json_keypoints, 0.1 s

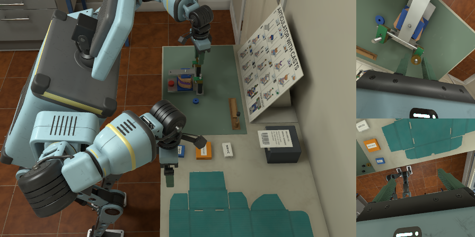R 375 -328 277, 0 0 -100, 0 -100 0, 110. L 498 290 115, -1 -1 -100, -30 95 0, 33. Base. Camera 397 -911 1206, 0 63 -78, 100 -2 -1
{"right": {"points": [375.1, -327.8, 397.5, 375.2, -262.8, 277.4, 375.2, -392.8, 277.5]}, "left": {"points": [498.6, 290.3, 234.6, 489.7, 315.0, 114.5, 505.7, 264.3, 114.6]}, "base": [0.0, 0.0, 0.000]}

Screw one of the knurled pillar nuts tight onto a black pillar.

{"right": {"points": [375.0, -327.8, 397.6, 375.1, -262.8, 277.6, 375.2, -392.8, 277.6]}, "left": {"points": [497.8, 290.6, 234.4, 478.4, 308.5, 114.4, 516.2, 271.0, 114.5]}, "base": [0.0, 0.1, 0.000]}
